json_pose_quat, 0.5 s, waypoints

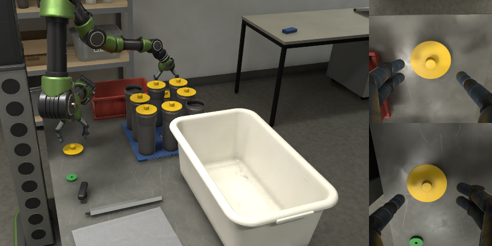R 85 -59 73, 1 1 -100, 99 12 2, 79, tips 0 -49 145, 12 48 146, -12 47 146. L 632 340 72, 0 0 -100, 99 -10 0, 80, tips 0 49 145, 12 -47 147, -12 -48 147. Base. Camera -24 -1627 1038, 32 80 -50, 94 -35 4
{"right": {"position": [0.085, -0.059, 0.073], "rotation": [0.002, 0.662, 0.749, 0.008], "gripper": 0.079, "thumb": [0.000, -0.049, 0.145], "index": [0.012, 0.048, 0.146], "middle": [-0.012, 0.047, 0.146]}, "left": {"position": [0.632, 0.340, 0.072], "rotation": [0.002, -0.743, -0.669, 0.002], "gripper": 0.080, "thumb": [0.000, 0.049, 0.145], "index": [0.012, -0.047, 0.147], "middle": [-0.012, -0.048, 0.147]}, "base": [0.000, 0.000, 0.000]}

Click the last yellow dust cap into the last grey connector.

{"right": {"position": [0.080, -0.057, 0.071], "rotation": [-0.002, 0.675, 0.738, 0.002], "gripper": 0.080}}
